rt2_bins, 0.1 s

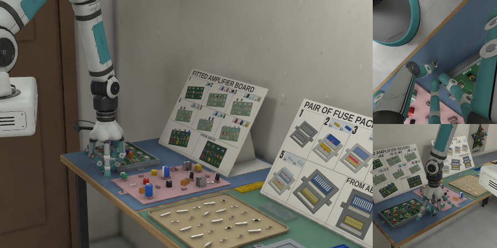R 363 316 24, 0 0 -100, 98 22 0, 18, tips 0 -17 147, 113 -36 129, 10 14 147, -10 14 147, -110 -36 132. Base. Camera 214 -1444 650, 21 94 -27, 98 -22 0

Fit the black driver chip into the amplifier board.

0 128 128 127 128 128 128 226 128 128 128 128 128 128 128 128 128 128 128 128 128 128 128 128 128 128
